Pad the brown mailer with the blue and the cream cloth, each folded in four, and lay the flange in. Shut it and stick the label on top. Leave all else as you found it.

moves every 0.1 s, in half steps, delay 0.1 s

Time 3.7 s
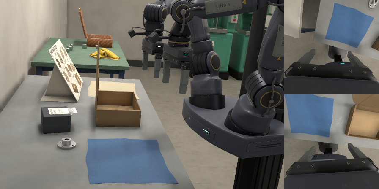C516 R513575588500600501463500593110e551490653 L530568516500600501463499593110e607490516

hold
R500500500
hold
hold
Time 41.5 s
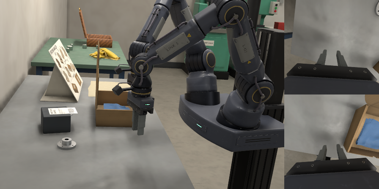C516 R500612603500600501458499591033e529497652 L502612535500600500459500591033e561504530

B497443475
B497439472
B497436470
B496432469
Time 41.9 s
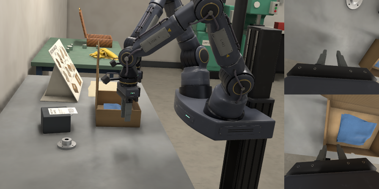C516 R493612635500600500465500594033e526497682 L490612567500600500466500594033e548504558

B496429468
B496428467
B496428467
B496427467
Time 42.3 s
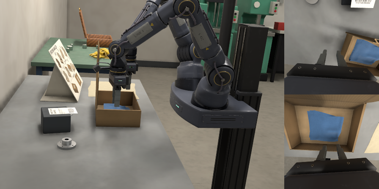C516 R488612675500600500475500597033e525497720 L478612608500600500475500597033e535504594

B496429468
B496428467
B496431468
B497435470
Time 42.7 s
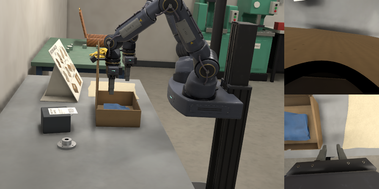C516 R487612716500600500484500599033e528497756 L470612650500600500485500599033e526504630

B497438472
B497444474
B497448476
B498453478
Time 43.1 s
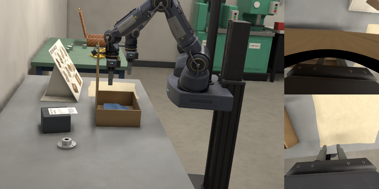C516 R489612750500600500492500600033e533497785 L467612685500600500493500600033e521504659

B499458481
B499466485
B499473488
B499481491
